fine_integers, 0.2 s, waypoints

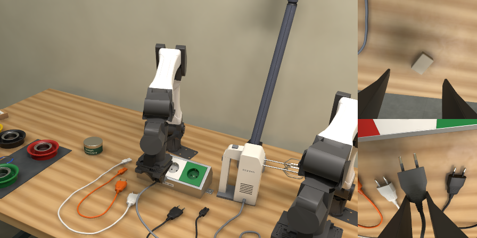R 346 -155 85, 12 0 -99, -23 97 -3, 24. L 400 295 129, 1 0 -100, -7 100 0, 75. Camera 1084 383 746, -75 -48 -45, -56 83 4
34646,-15504,8491,-3576,30000,-184,2415,39958,29542,12874,-1100,31265,66,7500

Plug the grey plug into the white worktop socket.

31498,-16301,11127,-2396,27693,143,1472,39957,29535,12872,-1097,31266,66,7500
